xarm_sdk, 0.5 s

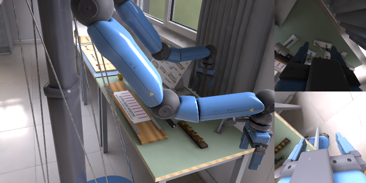R 618 -192 205, 0 0 -100, 0 -100 0, 94. L 567 466 156, 0 0 -100, 90 -45 0, 70. Base. Camera 255 -866 781, -6 88 -46, 100 9 4
right.set_servo_cartesian([618.1, -191.5, 204.6, 179.9, 0.0, 0.0])
right.set_gripper_position(850)
left.set_servo_cartesian([567.2, 466.4, 155.6, -179.9, 0.0, 63.5])
left.set_gripper_position(633)
base.move(0.0, 0.0, 0.0)

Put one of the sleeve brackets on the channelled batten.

right.set_servo_cartesian([618.2, -192.3, 204.4, 180.0, 0.0, 0.0])
left.set_servo_cartesian([576.3, 405.8, 155.9, -179.9, -0.1, 61.7])
base.move(0.0, -0.2, 0.0)
